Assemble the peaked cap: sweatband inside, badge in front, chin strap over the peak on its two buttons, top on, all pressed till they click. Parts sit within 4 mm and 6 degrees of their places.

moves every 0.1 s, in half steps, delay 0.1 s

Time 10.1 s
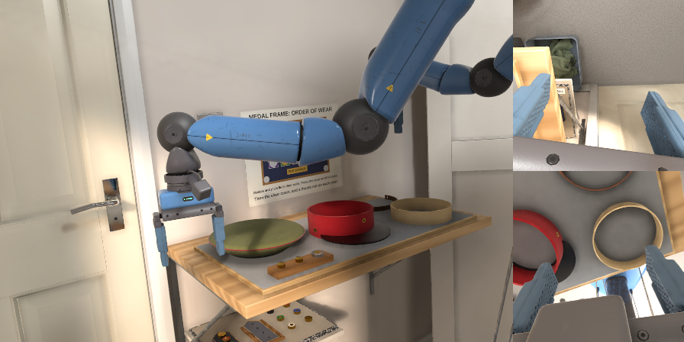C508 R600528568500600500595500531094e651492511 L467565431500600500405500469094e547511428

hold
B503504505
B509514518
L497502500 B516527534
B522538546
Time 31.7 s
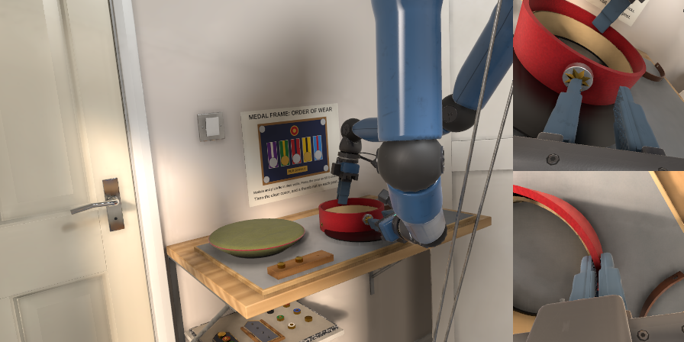C508 R563579566479598498490499600007e628512507 L578581519481516597591466523035e560524405

hold
R499498503
hold
hold
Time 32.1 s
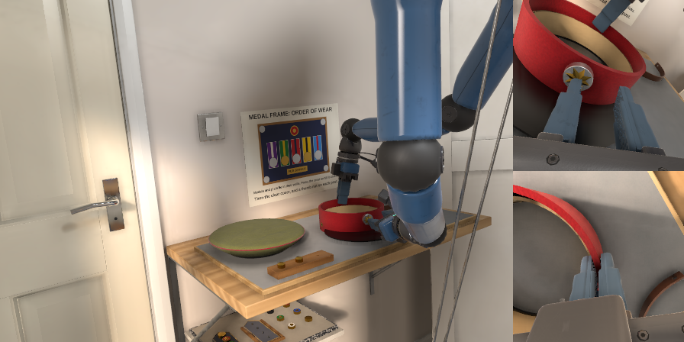C508 R563579567479598499490499600007e628512508 L578581519482516597591466523035e560524405

hold
R502498499499500498511
hold
hold
hold
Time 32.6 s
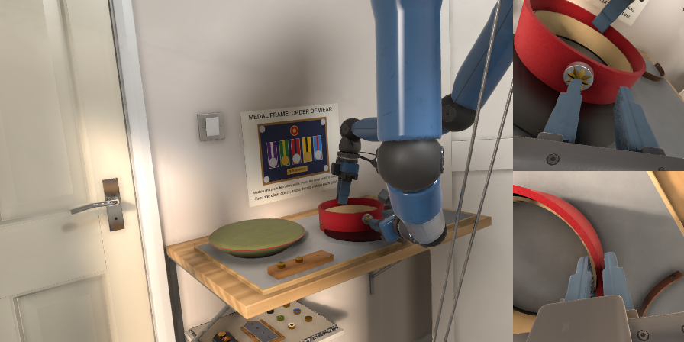C508 R563579567479598498491500600018e628512508 L578581519482516597591466523035e560524405

R500492500 L496498493
R500478500 L488492481
R508468502500498500500 L470488467497496499500
R522462505501494497500 L447484453494486499500
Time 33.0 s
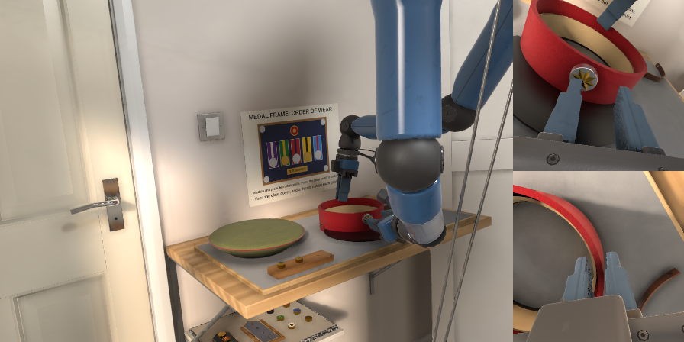C508 R564575567479598498490500599018e628512508 L575579515481517597591466524035e557523400

R540470511501488494500 L423482442488474500500
R561486518502482492500 L402482434482462502500
R576498523504480491500 L392482429478454502500
R579502524504478491500 L389482428477452500500
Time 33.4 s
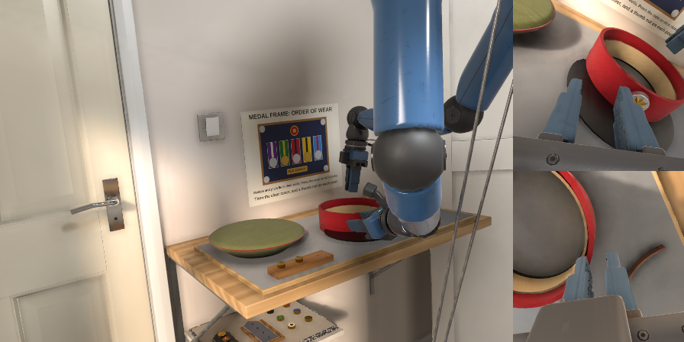C508 R577571571485599498478499598018e633514508 L554575501456528585581472551035e553519387

R579506524503478489500 L388488426477450500500
R577512525503478489500 L388494424478450502500
R576520523504478491500 L388502424478450502500
R573528523504480491500 L387512422475450502500
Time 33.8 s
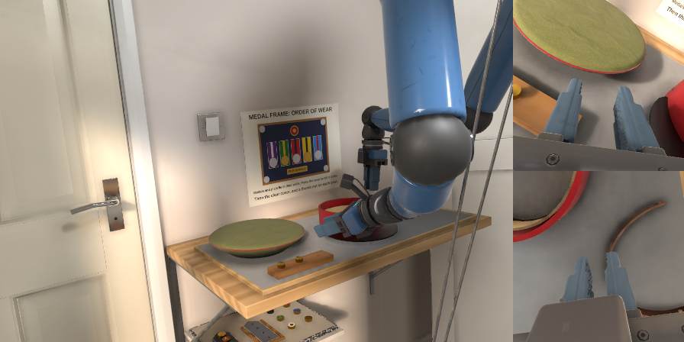C508 R594574576493600498461499592018e638515508 L529574485429541558557484581035e560516379

R565530521504482491500 L399520426478454502500
R554528518502486492500 L417520439482460502500
R542522514503490493500 L434518452485468502500
R530516510502492496500 L450512465489476502500
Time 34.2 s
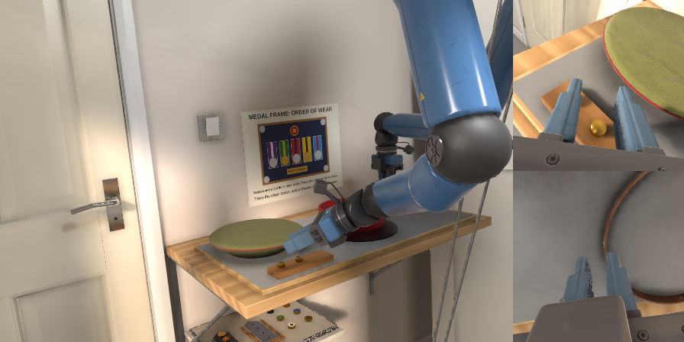C508 R606580580499600499451500587018e641516508 L511578471416546528531497595035e571518383

R518510505501494497500 L469508477493486500500
R508504502 L486504490497494499500
hold
hold
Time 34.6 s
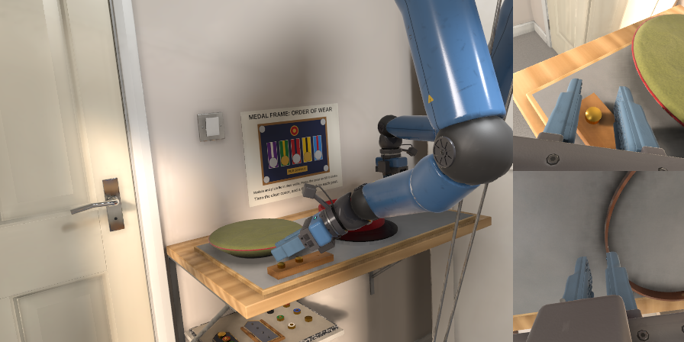C508 R609581580500600499449501586018e642516508 L506579468414547521524500597035e574518385

hold
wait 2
R499500498
hold
hold
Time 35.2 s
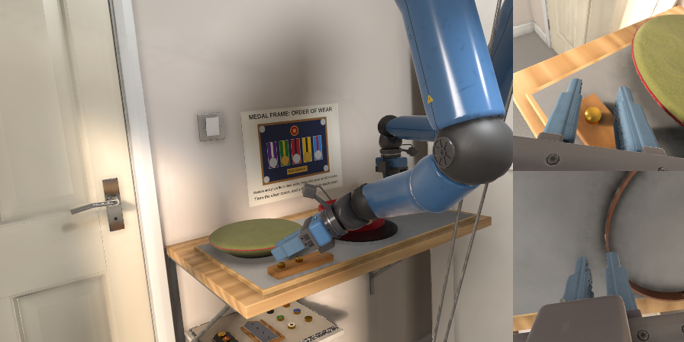C508 R609581580500600499449500586018e642516508 L506579468414547521524500597035e574518385

hold
R495516510502498499500 L500508500
R491530520 L502518499
R492534514500498500500 L502522499
R497530507 L500520500
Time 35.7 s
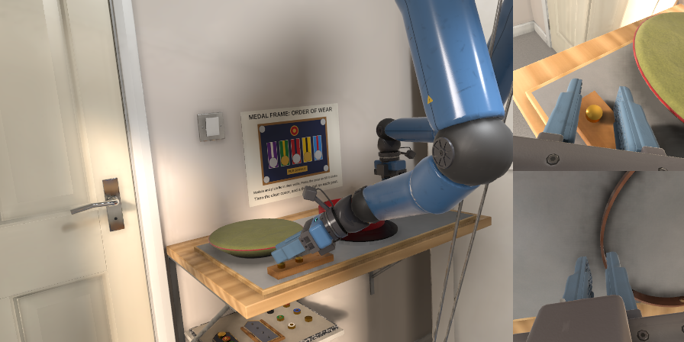C508 R608586583501600500448500585018e640514511 L507582468414547521524500597035e573519386

R500522500 L500514500
R502512499 L500506500
hold
R500500500
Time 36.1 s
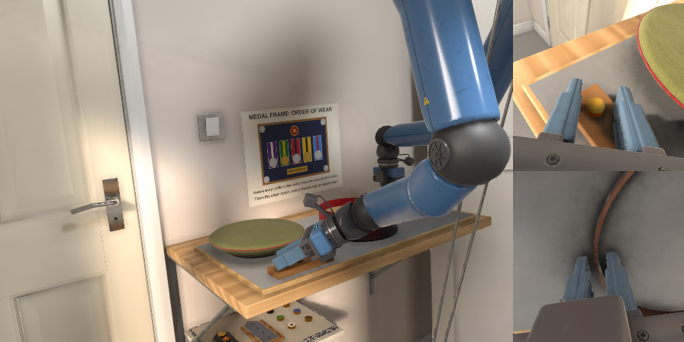C508 R608590583500600500448500585018e640514512 L507585468414547522524500597035e573519387

L500500500
hold
R500500500500500500482 L500500500500500500465
hold
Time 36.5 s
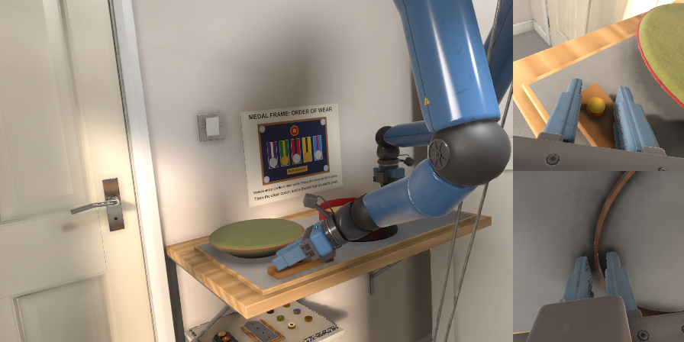C508 R607590583500600500448500585018e640514512 L507585468414547521524500597035e573519387

hold
hold
hold
hold
R499496498 L500498500
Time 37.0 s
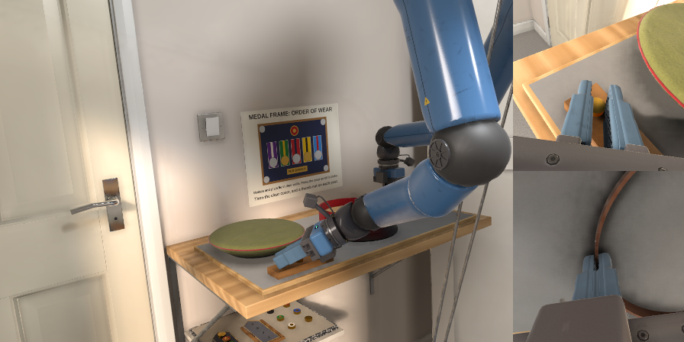C508 R607590583500600500448500585003e640514512 L507585468414547521524500597016e573519387

R497480492 L500488500
R495458484500502500500 L500476500
R491436475501504502500 L501460497
R487420464501504502500 L501448502499498498500
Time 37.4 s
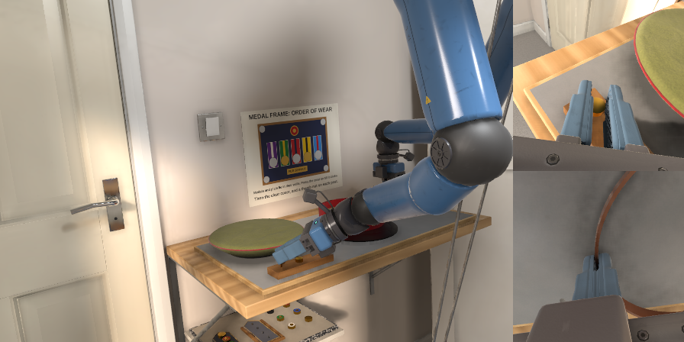C508 R606581580500600501449499586003e641516508 L507579468414547521524500597016e573518385

R478426438500506500500 L507448522500496486500
R470444415502508499500 L513454544501492471500
R462472399503510501500 L520474563500490458500
R458496392501512502500 L526496576501488450500
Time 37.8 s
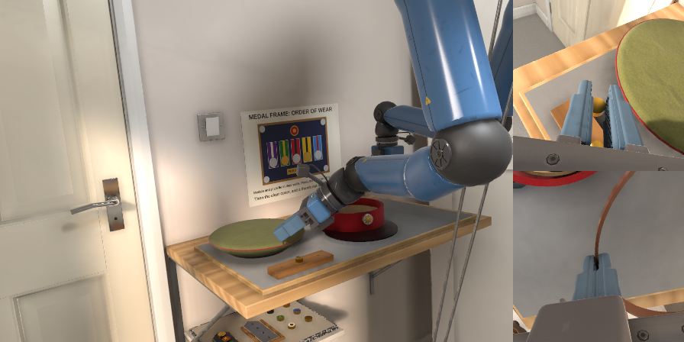C508 R600569563499600503454497589003e644521495 L510570477425564517518496598016e572520390

R458506387501512502500 L529502581502488447500
R459506386504512502500 L531502580501488445500
R459506386504514502500 L533502579499488446500
R458506385501514502500 L533502579499486446500
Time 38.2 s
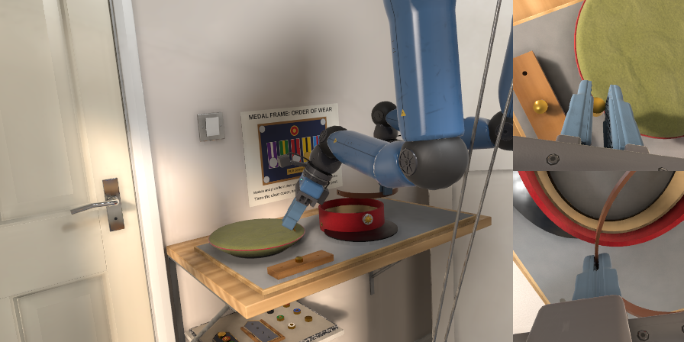C508 R590570538499600506463494593003e649524481 L517571494455589511506491599016e567525412

R457506386501512502500 L531504580501486445500
R457506386502512503500 L531508580502488447500
R456512388502512503500 L532512581502488447500
R458524399501512502500 L534516580501488445500
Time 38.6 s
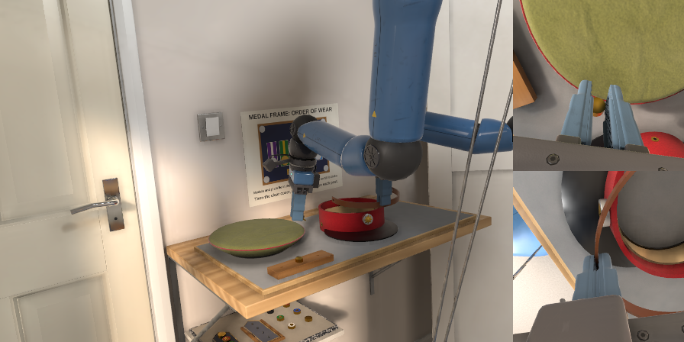C508 R582571516498600509471491595003e653524476 L523572510488599508494491599016e561524429

R466550446497508499500 L534522580501488445500
R475572494494504499500 L531524580501486450500
R483568518493502500500 L527522570502488454500
R491550520 L522518557502490461500
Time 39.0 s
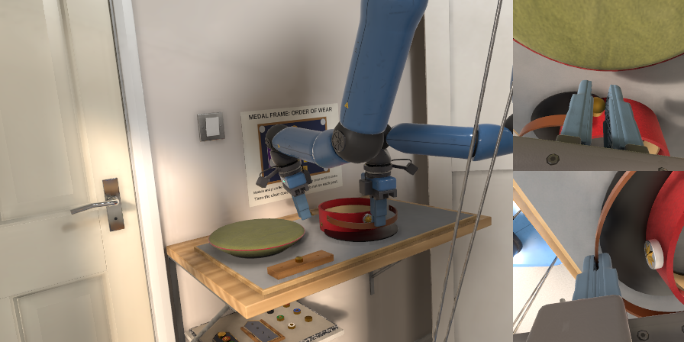C508 R575584508499600506476494597003e650524476 L531578529531594509481497598016e548515453

R497528514 L518514543502492473500
R500514507500500500500 L513508528501494483500
L507502512501496490500
hold
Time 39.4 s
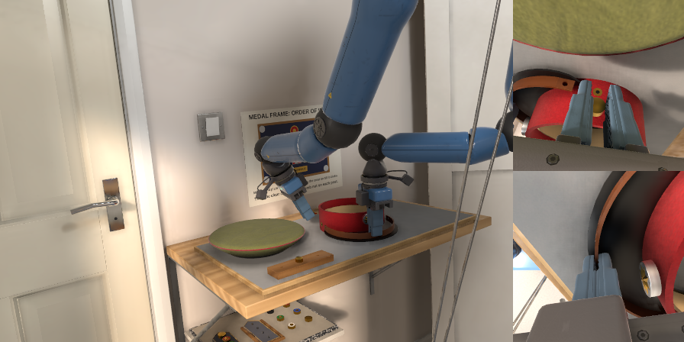C508 R574589510499600505476495597003e648524477 L534580536546588511476500597016e543510460

hold
hold
R500500500500500500531 L500502500
hold
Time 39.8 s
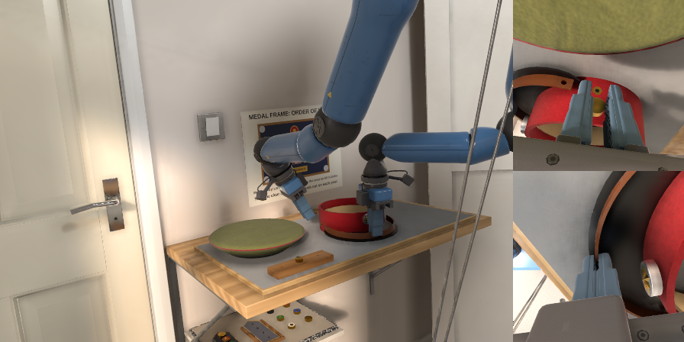C508 R574589510499600505476495597003e648524477 L534580536546588511476500597016e543510460

hold
hold
hold
hold
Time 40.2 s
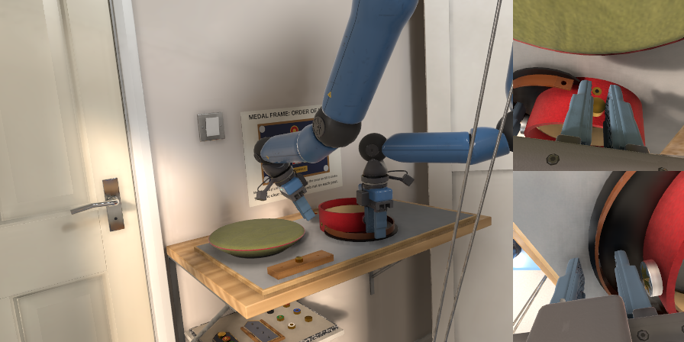C508 R574589510499600505476495597034e649524477 L534580536546588511476500597016e543510460

R500498500
R500484500
R499474498501504502500
R500482493501524506500
R503492489504548510500
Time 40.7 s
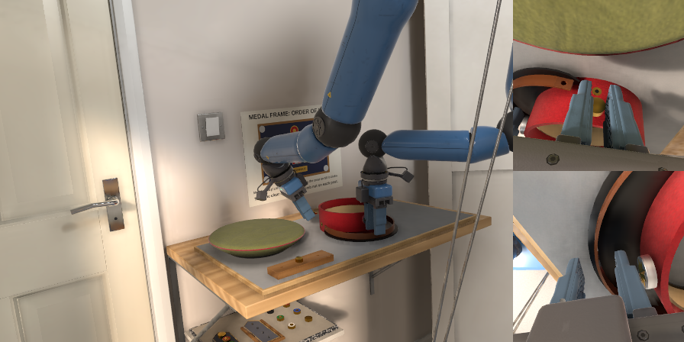C508 R574585510498600506480494598034e650524476 L534580536546588511476500597016e543510460

R503498486506562513500
R502498485505568516500
R504498483505570516500
R504498483505572516500
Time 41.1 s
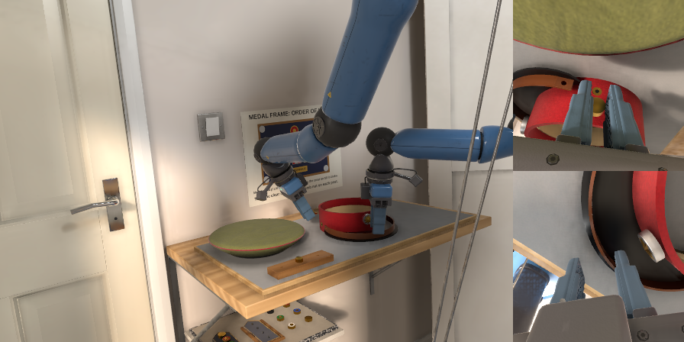C508 R574584507492599512528490595034e656525474 L534580536546588511476500597016e543510460

R504498483505572516500
R505500485505572516500
R503508493505572516500
R500518500504570514500
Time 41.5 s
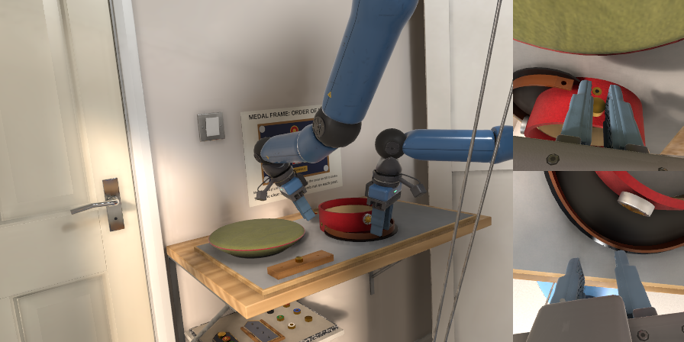C508 R575584504490597521570492571034e659525473 L534580536546588511476500597016e543510460

R500524504506566513500
R497524511505556511500
R495514522503534508500
R492502533
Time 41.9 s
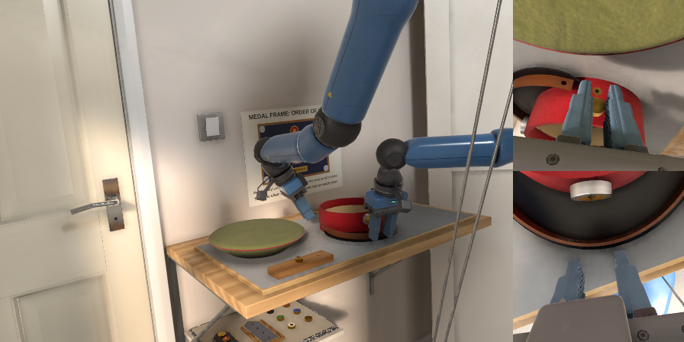C508 R575589505493595530597499525034e657525473 L534580536546588511476500597016e543510460

R493496538
R491492539
R492492533
R493496526
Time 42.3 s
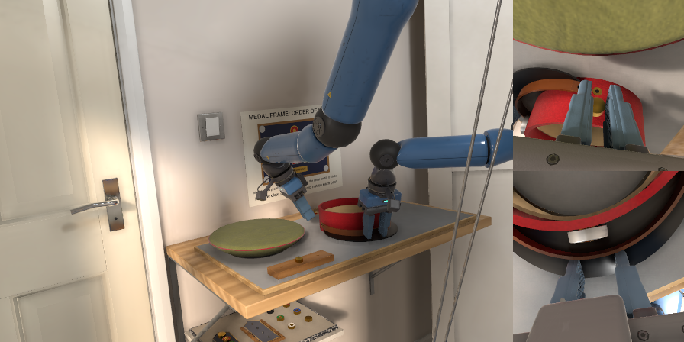C508 R573588514493595530597500523034e654525474 L534580536546588511476500597016e543510460

R494496520
R497494511
R502488492
R502480473501496502500
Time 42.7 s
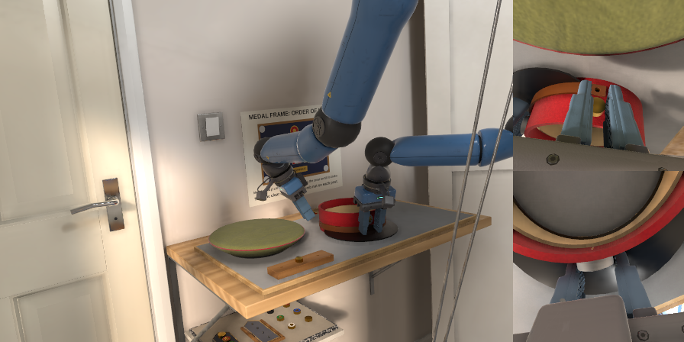C508 R572587517493595530597500523034e653524475 L534580536546588511476500597016e543510460

R476474458504474510500
R446474449508452516500
R426478442511436521500
R413482441513428528500
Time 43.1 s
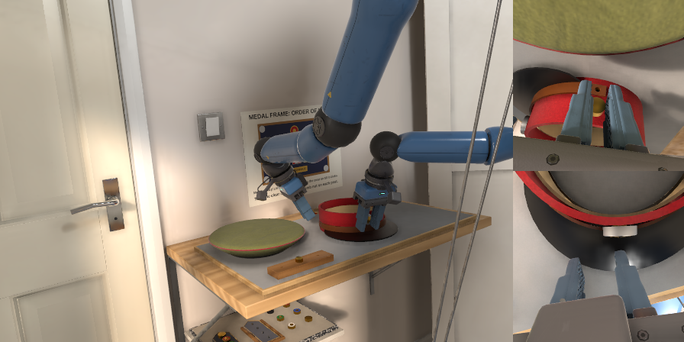C508 R567583509481593531591505542034e656525474 L534580536546588511476500597016e543510460

R408482440511424529500
R410482439511422529500
R411486438512422530500
R415492436514422529500
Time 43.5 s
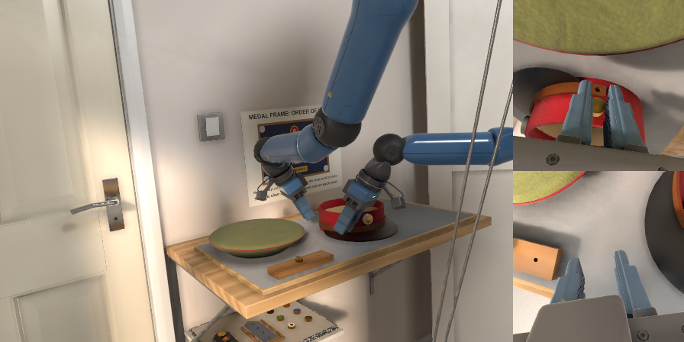C508 R544579494444582515544514589034e655525473 L534580536546588511476500597016e543510460

R418496438513426528500
R425502441509432525500
R433506445509438522500
R440508453508444521500
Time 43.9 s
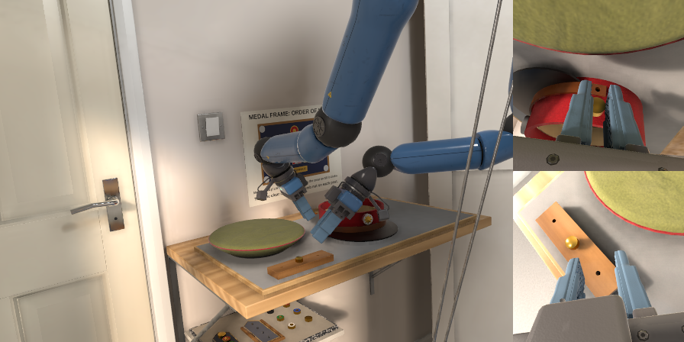C508 R527579480429569487489508599034e645524475 L534580536546588511476500597016e543510460

R453506463506456517500
R467504474506466513500
R483502485503480508500
R494500494
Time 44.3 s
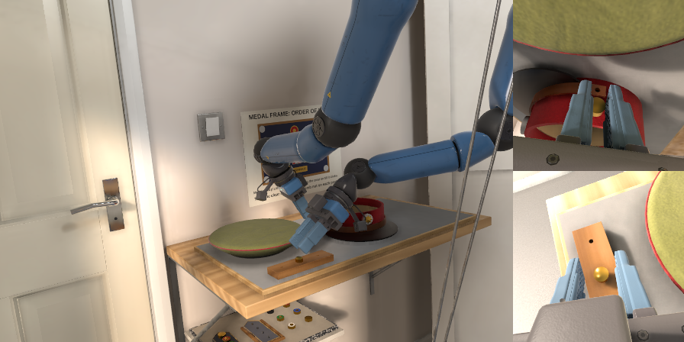C508 R517580473428562468459500591034e635522478 L534580536546588511476500597016e543510460

hold
hold
hold
R498508501
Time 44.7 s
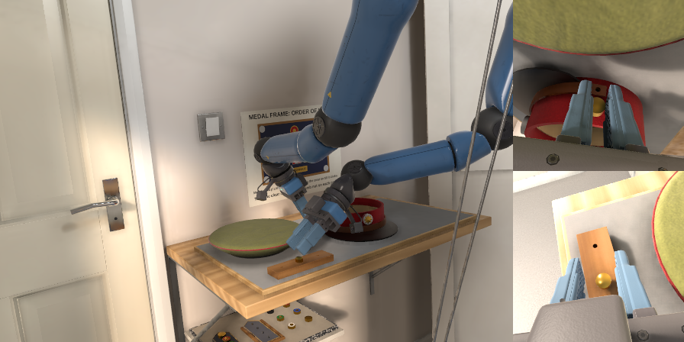C508 R517580473428561467458500591034e635522478 L534580536546588511476500597016e543510460

R497518499
R497518499
R500516500
R500512500
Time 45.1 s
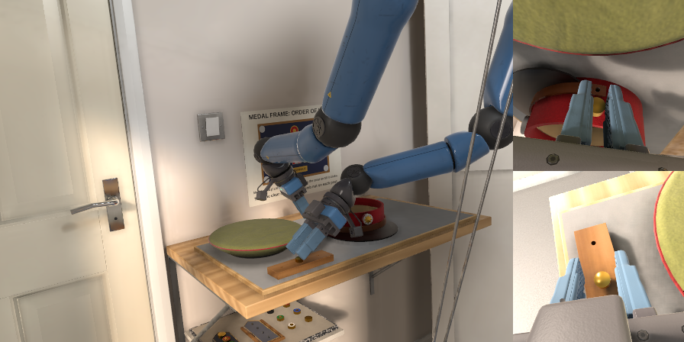C508 R517583473428561467458500591034e633521478 L534580536546588511476500597016e543510460

R500508500
hold
hold
hold
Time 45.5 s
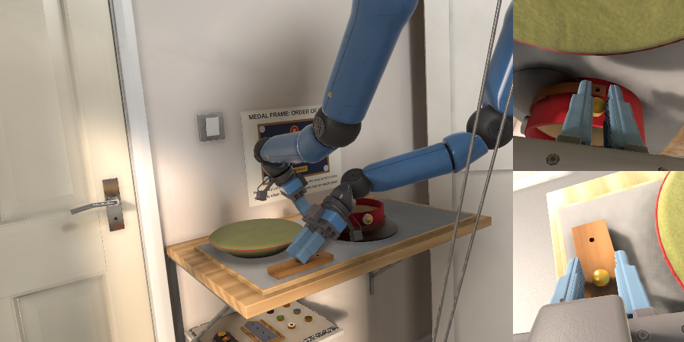C508 R517585473428561467458500591034e632521478 L534580536546588511476500597016e543510460

R500500500500500500466
hold
hold
hold
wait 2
